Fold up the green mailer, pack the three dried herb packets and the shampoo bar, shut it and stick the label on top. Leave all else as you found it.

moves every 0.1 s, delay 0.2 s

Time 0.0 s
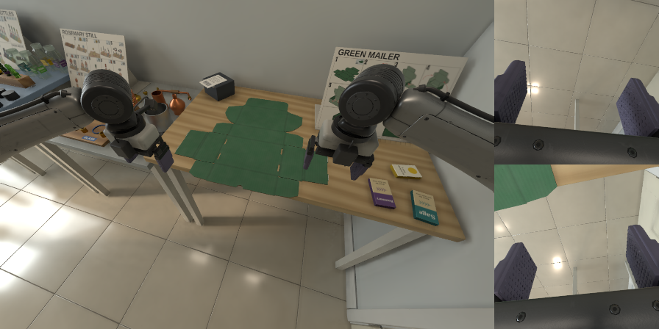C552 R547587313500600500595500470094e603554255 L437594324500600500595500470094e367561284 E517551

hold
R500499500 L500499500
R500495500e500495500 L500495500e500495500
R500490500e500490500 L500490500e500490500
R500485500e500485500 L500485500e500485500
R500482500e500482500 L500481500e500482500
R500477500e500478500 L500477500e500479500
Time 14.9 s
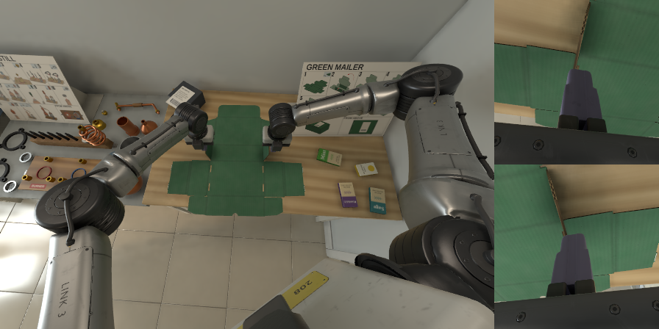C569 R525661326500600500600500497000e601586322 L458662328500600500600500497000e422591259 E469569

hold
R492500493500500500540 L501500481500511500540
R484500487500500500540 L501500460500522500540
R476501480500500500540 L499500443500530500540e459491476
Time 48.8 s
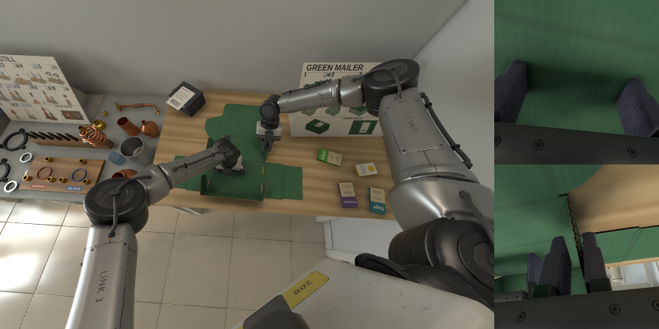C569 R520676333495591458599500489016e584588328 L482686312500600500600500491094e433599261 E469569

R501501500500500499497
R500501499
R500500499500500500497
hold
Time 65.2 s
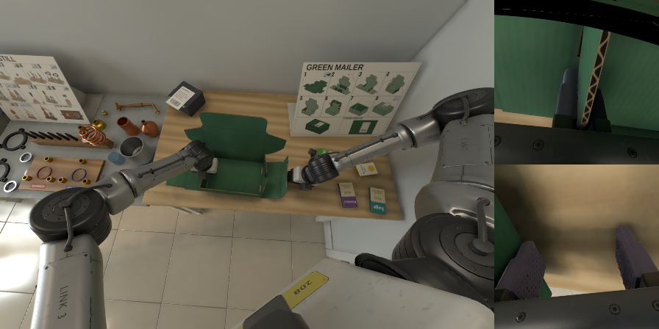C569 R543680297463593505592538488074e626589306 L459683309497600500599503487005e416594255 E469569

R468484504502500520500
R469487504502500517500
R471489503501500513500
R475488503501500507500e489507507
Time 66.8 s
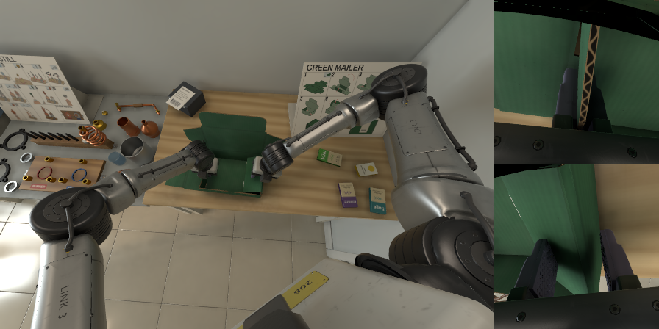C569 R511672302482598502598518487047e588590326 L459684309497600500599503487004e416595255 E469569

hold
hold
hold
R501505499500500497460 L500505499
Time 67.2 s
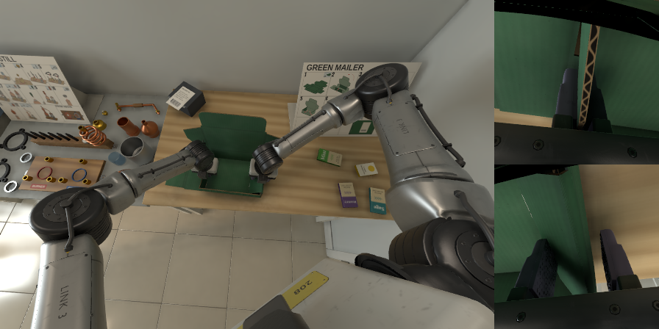C569 R512675302495600501599505487047e582590327 L459683309497600500599503487004e416595255 E469569

R501509499499500494460 L500505500500501504500
R502511499499500495460 L499505500
R504510500 L498505500
R505507500500500500460 L497506500
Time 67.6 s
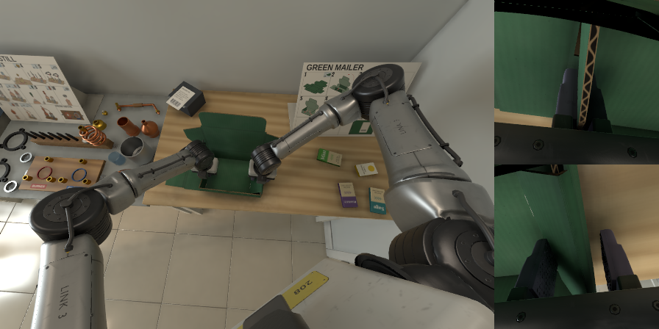C569 R512678302500600500599500487047e579592328 L459683309497600500599503487005e417595255 E469569

R504504500500500500466 L495506500
R505502500 L495506500
R504501499 L497506499
R500500500
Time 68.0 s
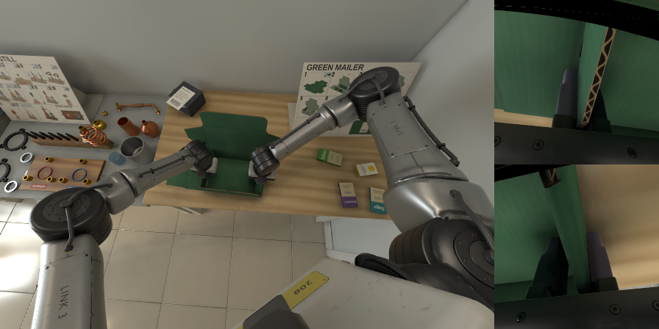C569 R513680302500600500599500487021e579593327 L458684309497600500599503487004e416595255 E469569

R499500500
hold
hold
hold
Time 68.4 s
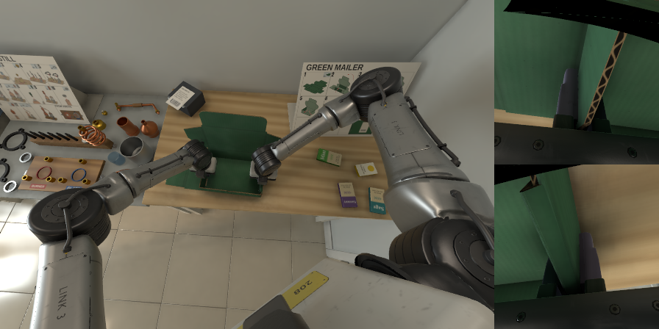C569 R514680302500600500599500487010e580593327 L457684309497600500599503487003e416595254 E469569

hold
hold
hold
hold
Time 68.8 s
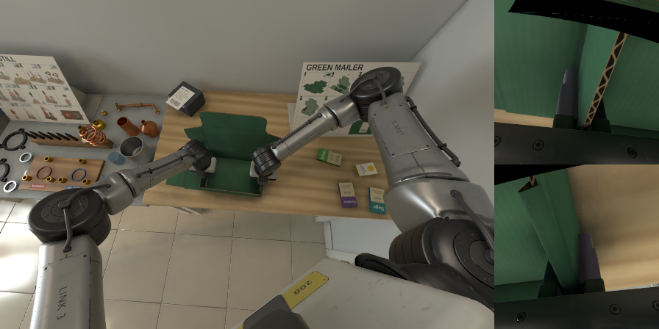C569 R514680302500600500599500487009e580593327 L457684309497600500599503487003e416595254 E469569

hold
hold
hold
Re505508497
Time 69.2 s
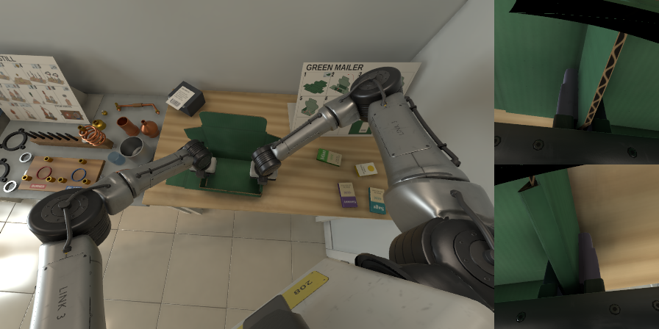C569 R514680302500600500599499487009e580593327 L457684309497600500599503487003e416595254 E469569

Re513520492
Re517527488
Re517528486
Re515529484
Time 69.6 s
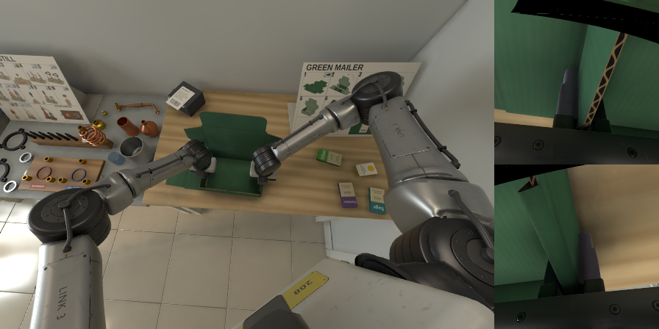C569 R514680302501600500599499487009e585599324 L457683310497600500599503487003e415594254 E469569

Re514529483
Re512528483
R498499499e510527482
Re509527481
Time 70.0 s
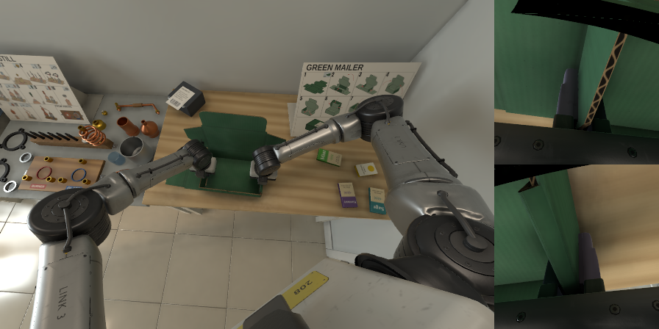C569 R514680302500600500599499487009e590608319 L457684310497600500599503487003e416595254 E469569

Re508527480
Re506527479
Re504527477
Re503527476
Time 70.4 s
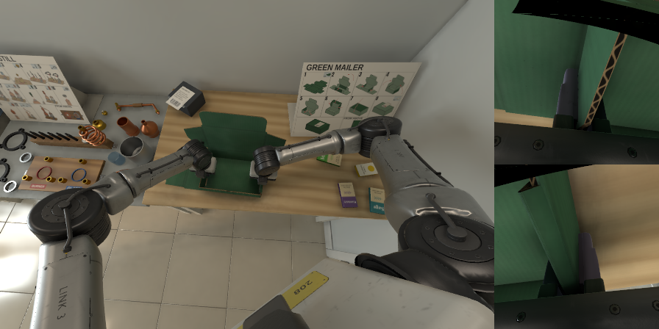C569 R514680302500600500599500487009e595622309 L457683310497600500599503487003e416595254 E469569

Re501528475
Re499528473
Re497527472
Re495527470 L499506498
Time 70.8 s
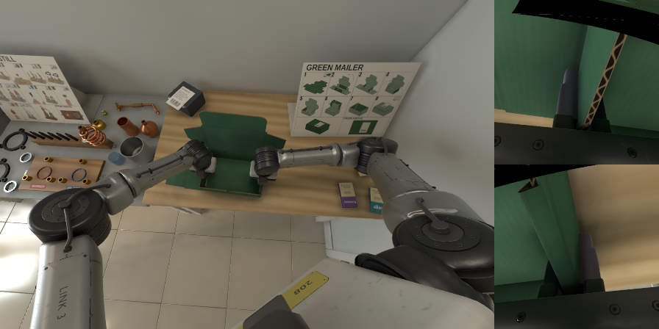C569 R514680301500600500599500487009e596630301 L457683310497600500599503487003e416595254 E469569

Re495521476
hold
hold
R499504500500500500508
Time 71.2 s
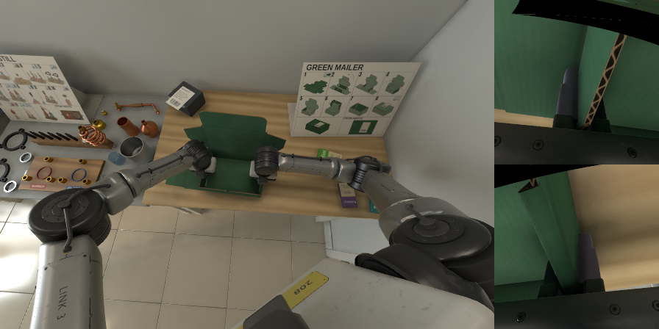C569 R514680301500600500599500487009e595641290 L457684310497600500599503487003e416595254 E469569

R499509500
R499515500
R499519500
R500520499499499496500
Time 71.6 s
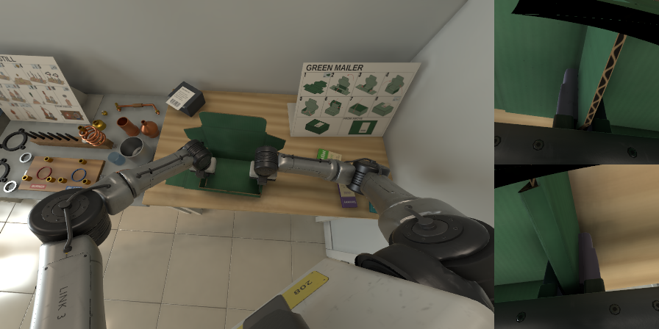C569 R514680302500600500599500486009e594642289 L457684310497600500599503487003e416595254 E469569

R500516499499500493500
R500514499499500490508
R501513498498499489500
R500513498499500490508
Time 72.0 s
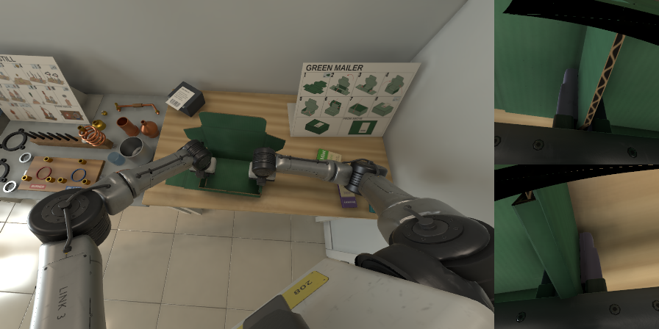C569 R514682302506600499599494487012e592642289 L457684310497600500599503487004e415595254 E469569

R500513499499500493500
R499513499499500495508
hold
hold
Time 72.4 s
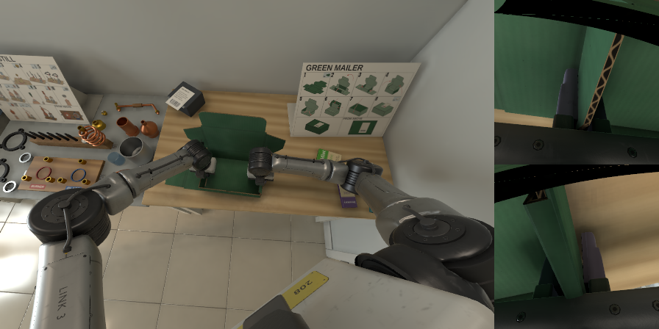C569 R515683302511599499599489487015e590643290 L457684310497600500599503487004e415595254 E469569

R499512499500500497508
L498506498500500504516
hold
L498505498
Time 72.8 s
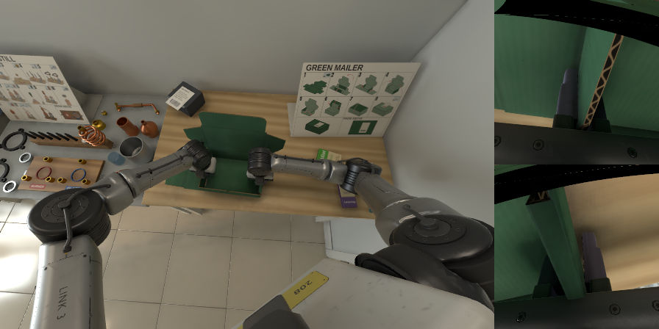C569 R515683302513599498598487487016e589643290 L457684310497600500599503487004e415595254 E469569

hold
hold
hold
hold
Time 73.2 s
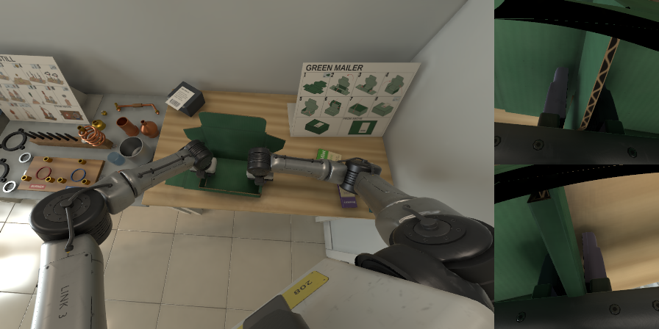C569 R515682302513599499598487487016e589643290 L457684310495600500599505487020e416595255 E469569

hold
L498501498
L497487498500500499500e494488500
R499512498499500499500 L496470498500500498500e487478498
R498511498500500502500 L494454500500500497500e482469496
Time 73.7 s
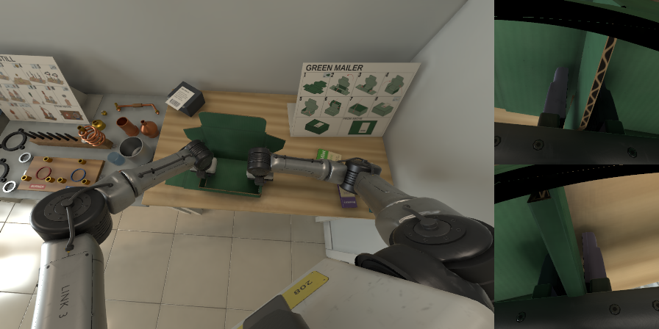C569 R515682302513599499598487487016e589643290 L457684309494600500599506486020e416594255 E469569

R497509498500500504500 L492449500499500496500e480468493
R498507498500500504500 L476458501499500497500
R498504499500500504500 L459474503
R498502499500500503508 L448490505
